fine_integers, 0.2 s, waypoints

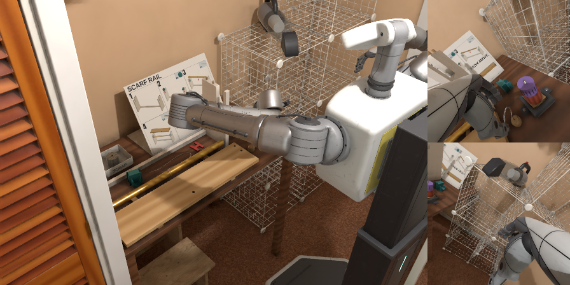R 355 -512 240, 0 0 -100, 100 0 0, 104, tips 9 -10 133, 25 112 135, 7 113 135, -11 113 131. L 522 -9 100, 0 0 -100, -100 8 0, 51, tips 13 -17 134, 25 -84 136, 7 -84 135, -12 -84 132. Base. Camera -406 933 1107, 61 -49 -63, -63 -77 -1
35525,-51190,23995,-22195,-22186,1,10370,876,-998,13307,2490,11226,13492,653,11268,13534,-1139,11309,13134,52222,-941,9992,-21245,23123,-47,5096,1308,-1717,13415,2455,-8417,13556,659,-8449,13547,-1152,-8432,13159,0,0,0

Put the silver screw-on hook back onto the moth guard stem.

35543,-51175,23988,-22191,-22183,-1,10370,877,-993,13309,2491,11221,13493,655,11266,13535,-1140,11305,13136,52065,-901,7209,-21242,23128,-58,4487,1308,-2017,13415,2455,-8217,13556,659,-8249,13547,-1153,-8332,13159,-9,-13,-1
